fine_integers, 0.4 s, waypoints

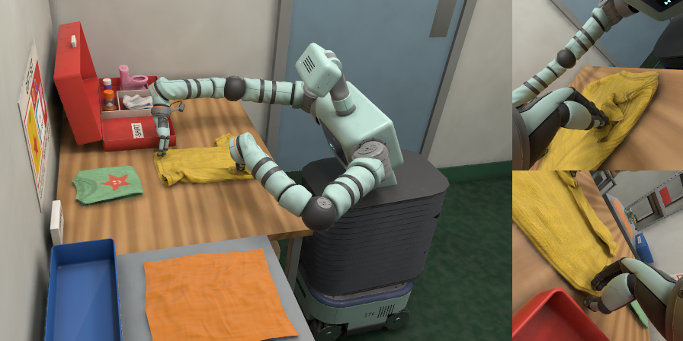R 764 -126 797, 19 0 -98, 1 100 0, 22, tips 13 22 104, 18 56 105, 3 57 105. L 529 45 813, -3 -21 -98, 18 96 -21, 0, tips 11 -40 104, 19 -39 104, 3 -39 105. Base. Camera 917 1317 1671, -27 -79 -55, -96 28 7
76366,-12624,79740,116,29493,8,2189,1262,2222,10438,1791,5647,10547,349,5695,10495,52864,4463,81302,-2815,-30953,3338,0,1110,-4001,10405,1864,-3867,10436,277,-3946,10487,0,0,0

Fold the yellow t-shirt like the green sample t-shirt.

76379,-12646,79811,116,29494,9,2179,1269,2160,10519,1790,5633,10541,344,5779,10504,52947,4605,81328,-2832,-31135,1957,3046,1264,-1639,10475,1837,-6130,10626,176,-6305,10590,2,-11,0
